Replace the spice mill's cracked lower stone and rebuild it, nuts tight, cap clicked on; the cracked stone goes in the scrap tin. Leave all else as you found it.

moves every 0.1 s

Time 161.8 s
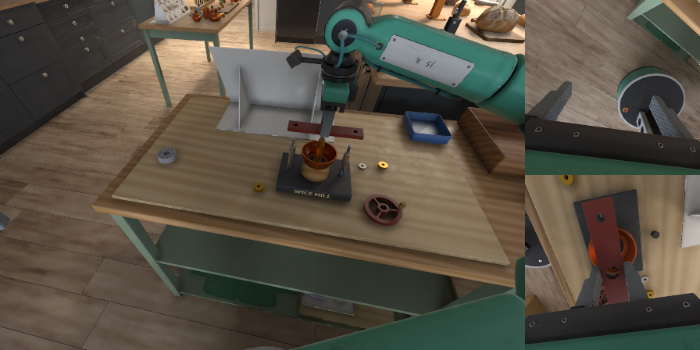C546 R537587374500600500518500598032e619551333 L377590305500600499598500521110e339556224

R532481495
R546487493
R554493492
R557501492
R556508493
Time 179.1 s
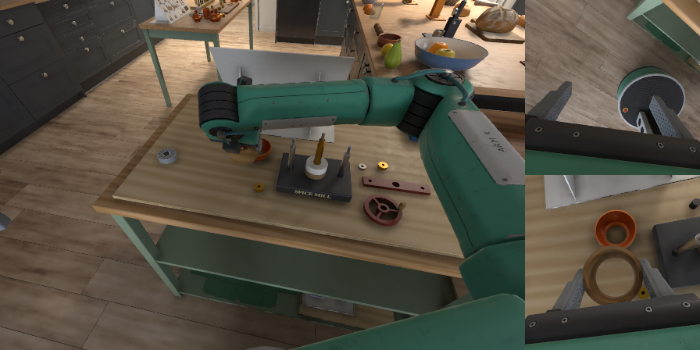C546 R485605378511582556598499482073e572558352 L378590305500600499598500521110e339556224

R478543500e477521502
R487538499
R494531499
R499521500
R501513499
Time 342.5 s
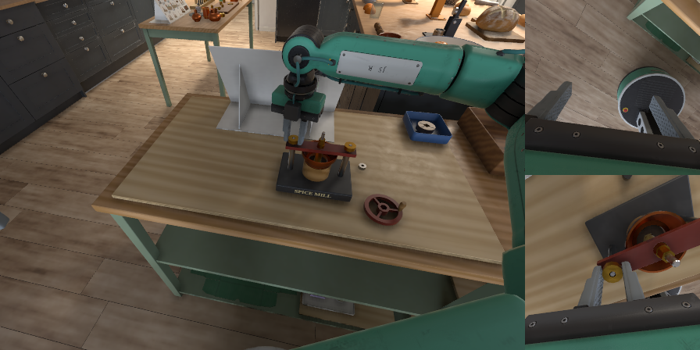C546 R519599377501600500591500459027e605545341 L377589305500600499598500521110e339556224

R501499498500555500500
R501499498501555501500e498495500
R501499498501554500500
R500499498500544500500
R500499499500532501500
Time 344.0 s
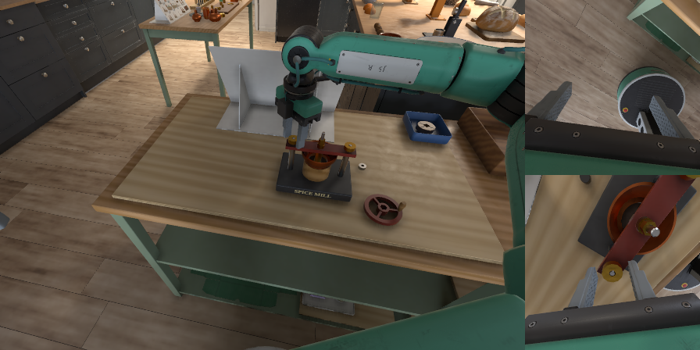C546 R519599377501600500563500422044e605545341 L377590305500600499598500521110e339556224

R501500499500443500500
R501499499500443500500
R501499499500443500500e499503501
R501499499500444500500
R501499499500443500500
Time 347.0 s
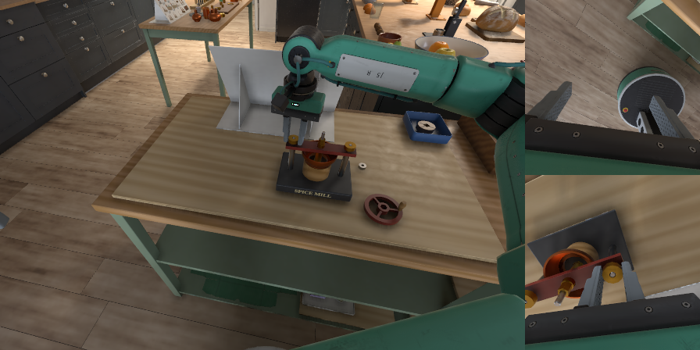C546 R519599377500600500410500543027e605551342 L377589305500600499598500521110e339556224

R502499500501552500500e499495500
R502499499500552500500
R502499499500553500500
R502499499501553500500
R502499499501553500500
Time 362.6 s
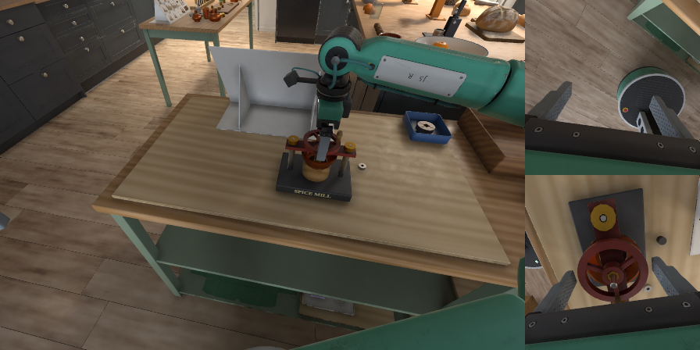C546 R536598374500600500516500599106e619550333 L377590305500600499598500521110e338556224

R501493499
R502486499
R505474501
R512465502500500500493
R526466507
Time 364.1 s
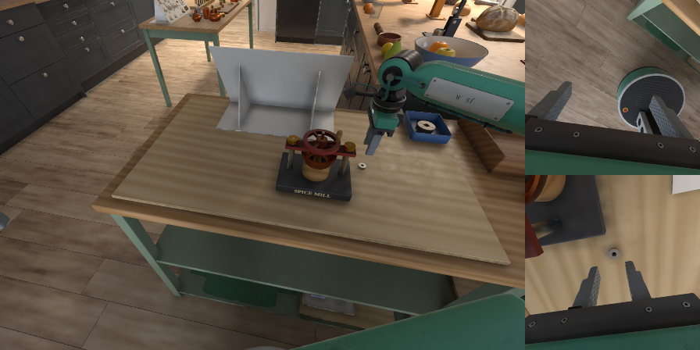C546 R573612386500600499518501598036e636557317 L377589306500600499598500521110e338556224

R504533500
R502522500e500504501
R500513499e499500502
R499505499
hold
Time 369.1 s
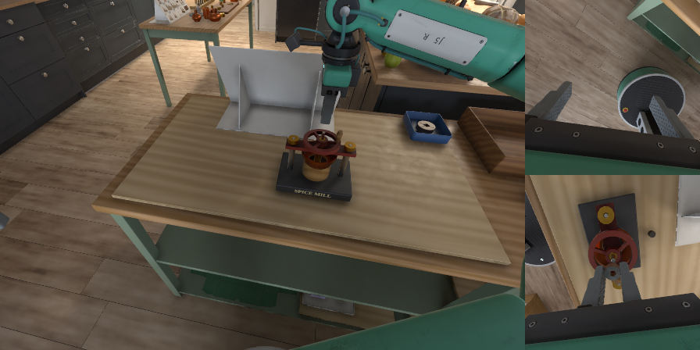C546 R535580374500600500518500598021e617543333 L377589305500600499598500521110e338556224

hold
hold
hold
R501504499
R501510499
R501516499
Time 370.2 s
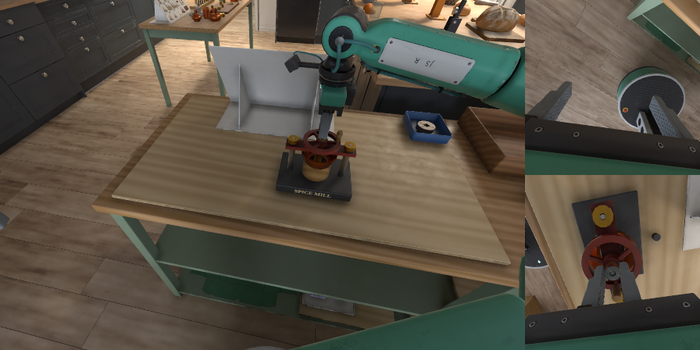C546 R536591374500600500518500598021e618547333 L377589305500600499598500521110e338556224

R501509499
R500506499
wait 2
R501500499
hold
R501500499500500500515
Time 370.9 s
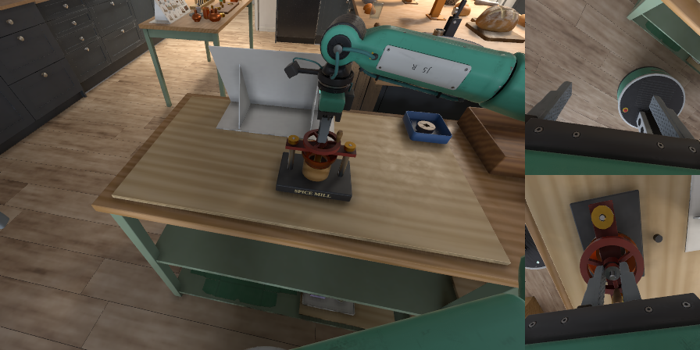C546 R536594374500600500518500598021e619549333 L377589305500600499598500521110e339556224

hold
hold
hold
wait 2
R501493500
R501487501500499500500
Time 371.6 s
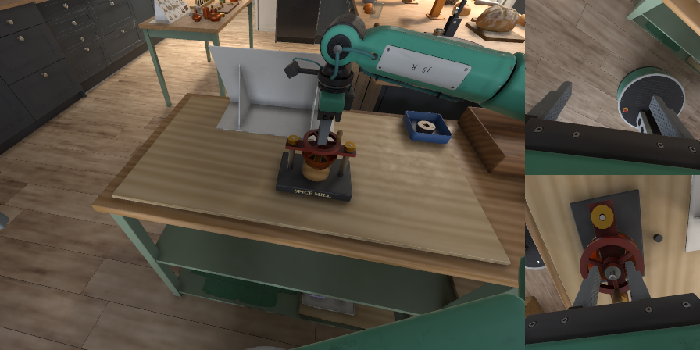C546 R536593374500600500518500598036e619548333 L377589305500600499598500521110e338556224

R503477506500495500500
R505472514500491500500
R509479528500486500500
R513494540500482500497e489497507
R514515541500479500500
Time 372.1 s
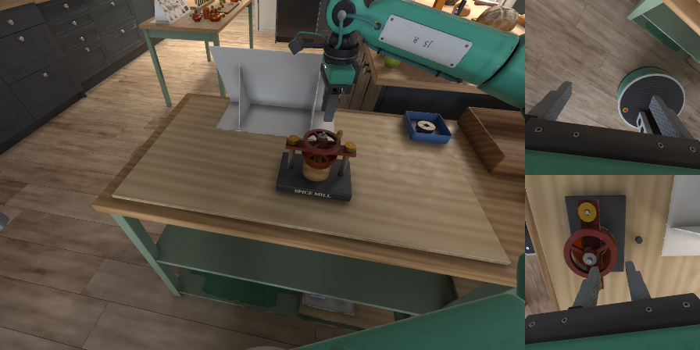C546 R538584383500600500501500600036e615545335 L377589306500600499598500521110e339556224

R512532535500477500500
R509545526500476500500
R507549519501476500500
R505550512501479500500
R503547507501482500500
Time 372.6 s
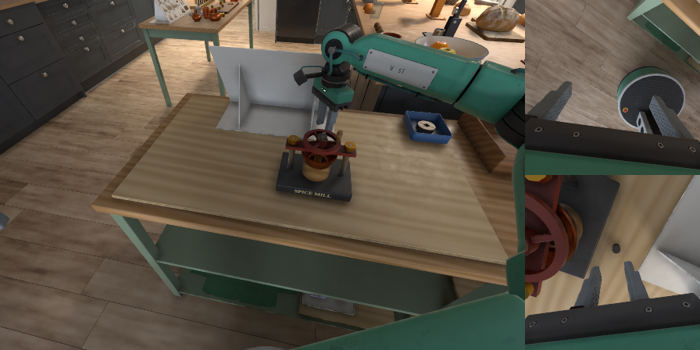C546 R543606399500600499457501590033e613555338 L377589305500600499598500521110e338556224

R502540504501486500500
R501531502501490500500
R501521500500495500500
R500512499500497500500
R501505499e499498501
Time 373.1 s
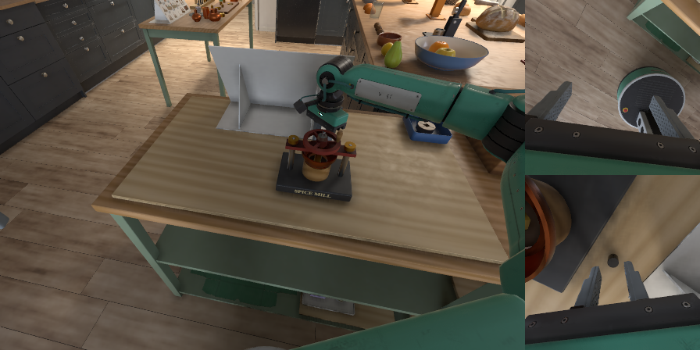C546 R543621400501600500443501582033e612561338 L377589305500600499598500521110e338556224

Re498497501
hold
hold
R500503499
R500508500
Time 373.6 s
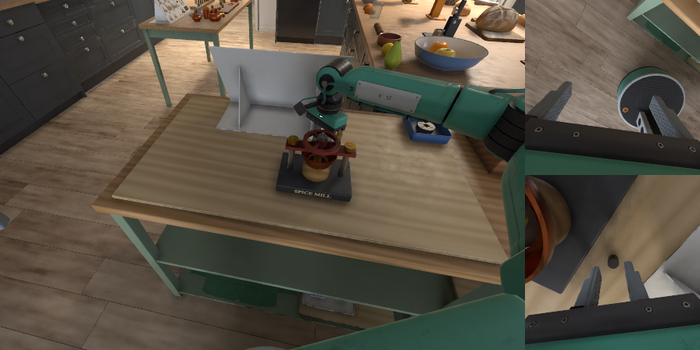C546 R543623400501600500443500582033e612561338 L377590305500600499598500521110e338556224

R500514500
R501518499
R501516499
R501509499
R500503499
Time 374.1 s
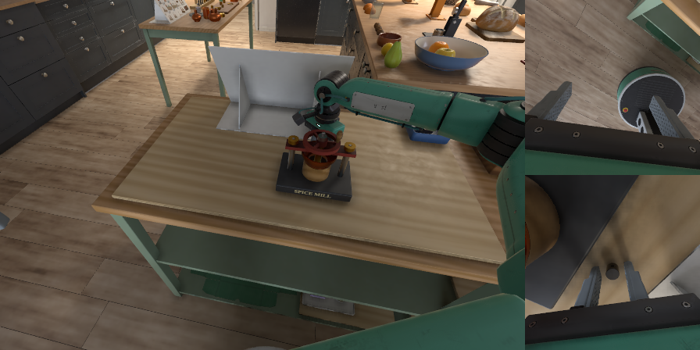C546 R543630400501600500443500582033e612564338 L377590305500600499598500521110e338556224

hold
hold
R501499499500500501467
hold
hold
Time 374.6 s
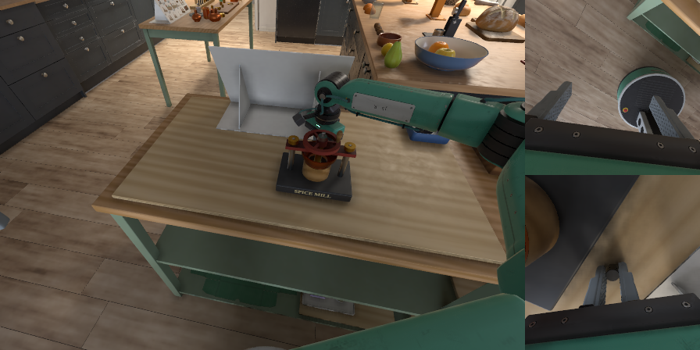C546 R543630400500600500443500582018e612564338 L377590305500600499598500521110e338556224

hold
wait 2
R501494500
R501486500500501500500
R500473499500504500500
R500462498500507500500
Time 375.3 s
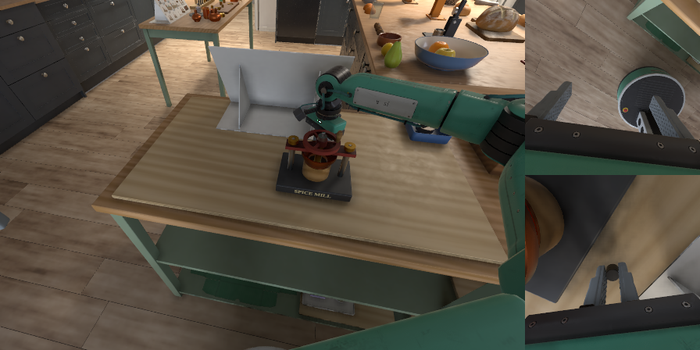C546 R543625400500600500445500583017e612562338 L377590305500600499598500521110e338556224

R500452497500510500500
R499447495500512500500
R499445494500514500500
R499445492500516500500
R498445490500517500500e496474500
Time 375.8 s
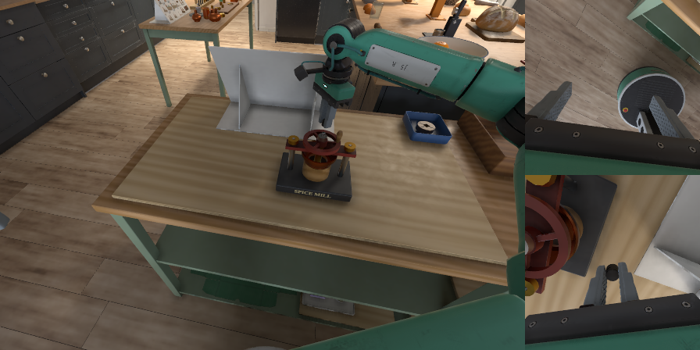C546 R543598398500600500466500594017e613552337 L377590305500600499598500521110e338556224

R497446487500518500500
R496447483500518500500
R494450478499517500500
R492458471499516500500
R491471465500515500500e503479493
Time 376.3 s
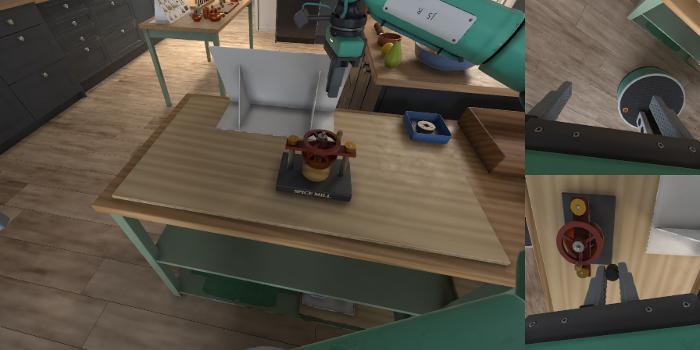C546 R540572389500600500497500600017e613540335 L377589305500600499598500521110e338556224

R491494463500513500500e509484490
R492515466500511500500e509496493
R495527477499508500500
R497529488499506500500
R499522495500504501500
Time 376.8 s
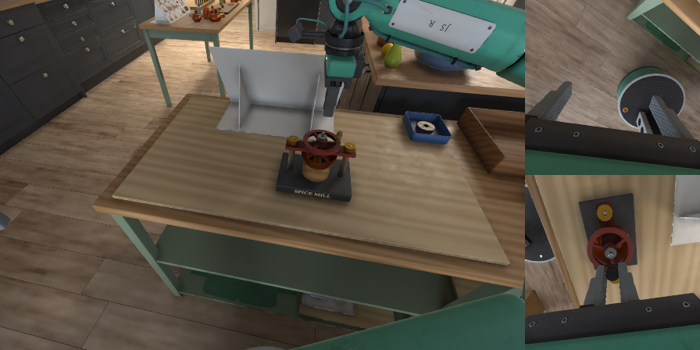C546 R536578375501600500515500599017e617539332 L377590306500600499598500521110e338556224

R500513497
R501505498500501500500
hold
hold
R501499500
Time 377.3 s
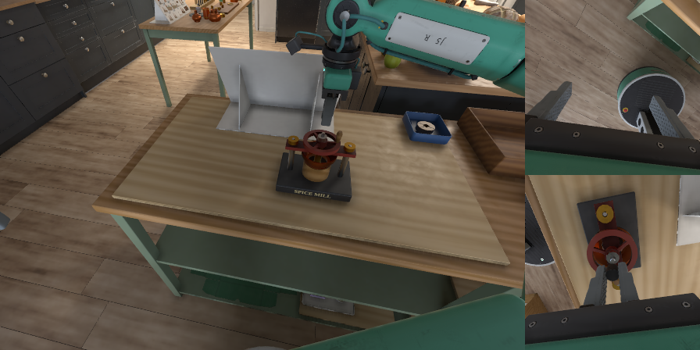C546 R536582374500600500518500598017e618541332 L377590305500600499598500521110e338556224

R501500500
R501504499
R500510499
R500514499
R501515500
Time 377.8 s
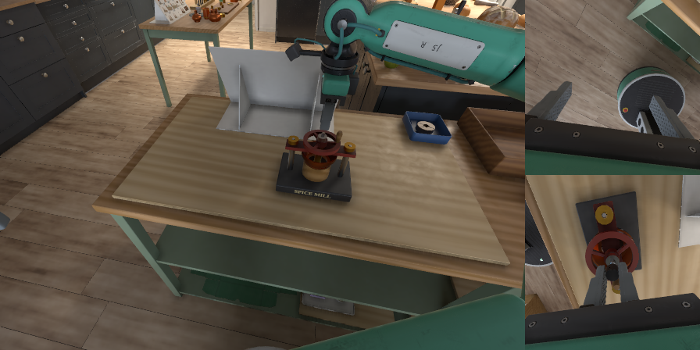C546 R536586374500600500518500598017e618542332 L377590305500600499598500521110e338556224

R501514500
R501513499
R501512499
R501514500
R501510500
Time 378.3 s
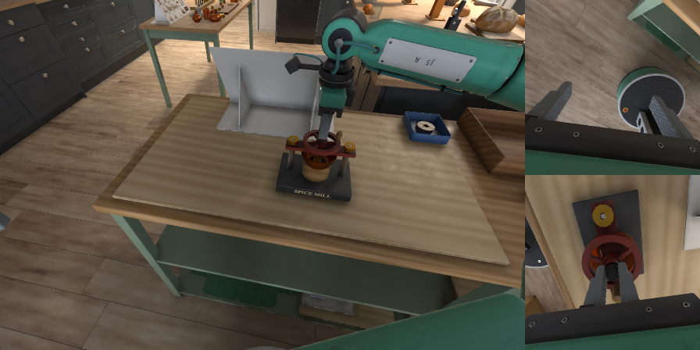C546 R536592374500600500518500598017e619545333 L377590306500600499598500521110e338556224

R500511500
R500512500
hold
R501508500
R501504500
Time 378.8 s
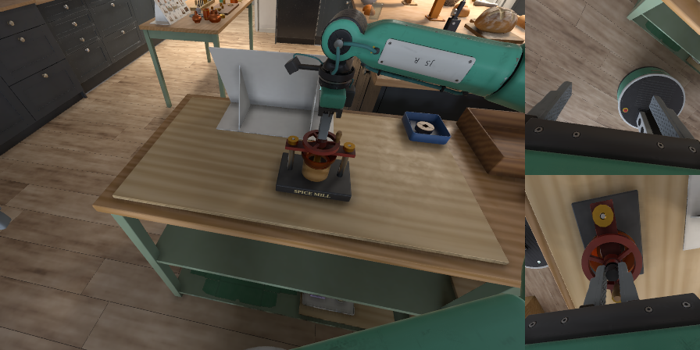C546 R536592375500600500518500598017e619545333 L377590306500600499598500521110e338556225

R500501500e499497500
R500497500
hold
R500496500
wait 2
R500499499
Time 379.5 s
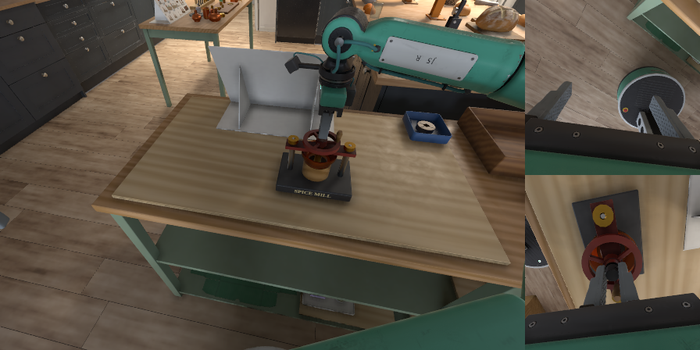C546 R536591374500600500518500598017e618544332 L377589305500600499598500521110e338556224

hold
hold
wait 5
R501499499500500500515
hold
hold
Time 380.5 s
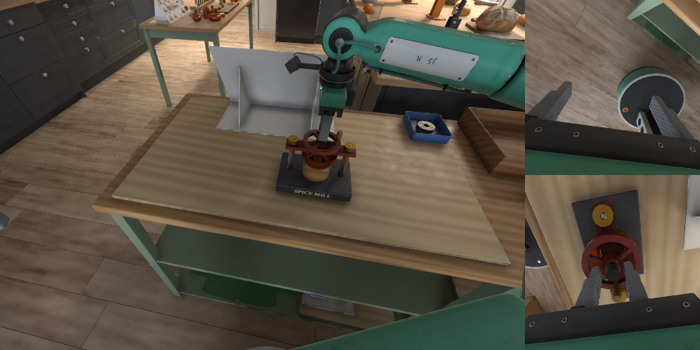C546 R536591374500600500518500598032e619544332 L377589305500600499598500521110e338556224

hold
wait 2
R500493499
R501485499
R507480495
R514478488500500500540
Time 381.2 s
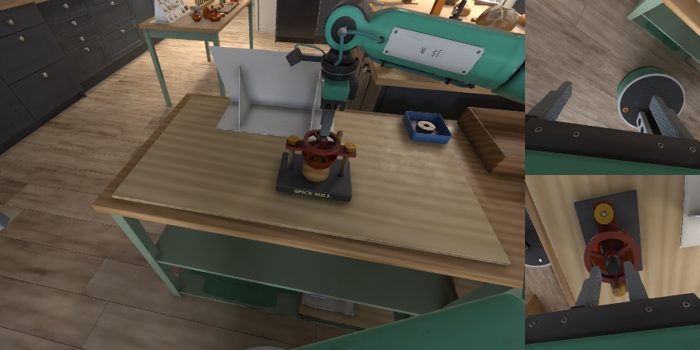C546 R536588374500600500518500598032e619542331 L377589305500600499598500521110e339556224

R524472480500500500540
R532468474500500500540
R536468471500500500540
R535470471500500500530
R530475475
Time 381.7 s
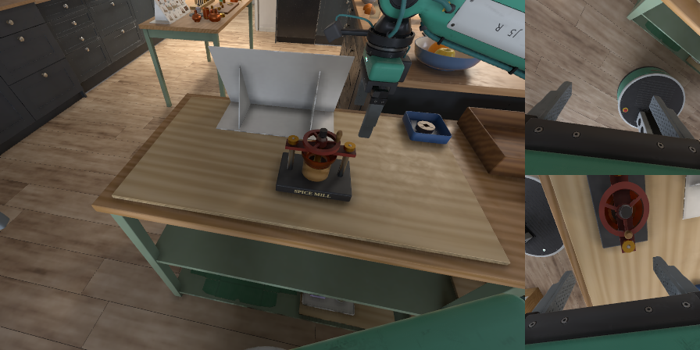C546 R552571361500600501518499598110e632540320 L377589305500600499598500521110e338556224

R525481479e517498480
R517490485
R511495491
R505499495
R502499498
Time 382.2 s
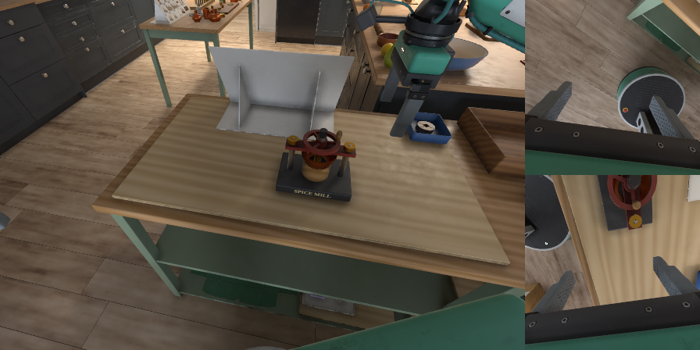C546 R560566355500600500518500598110e638540313 L377590306500600499598500521110e338556224

hold
hold
hold
hold
hold
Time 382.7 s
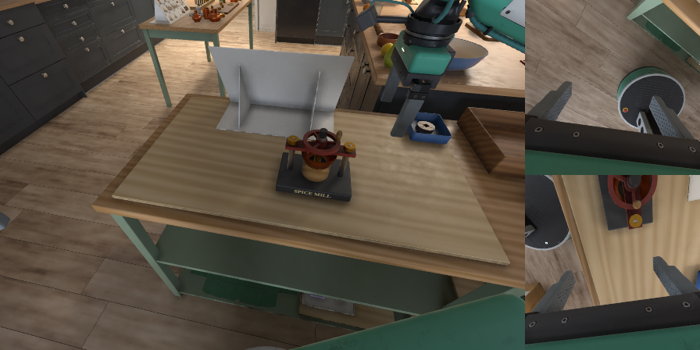C546 R560566355500600500518500598110e638540313 L377590306500600499598500521110e338556224

hold
hold
hold
hold
hold
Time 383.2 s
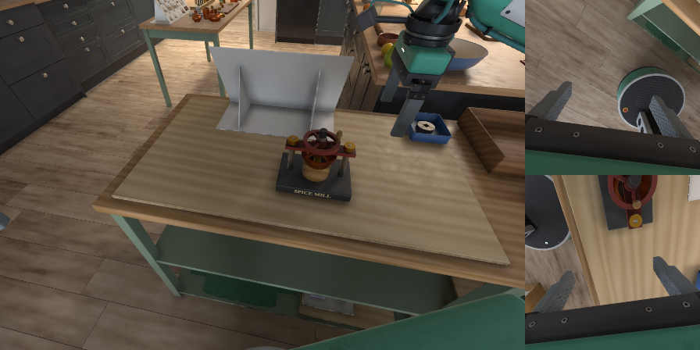C546 R560566355500600500518500598110e638540313 L377590306500600499598500521110e338556224

done
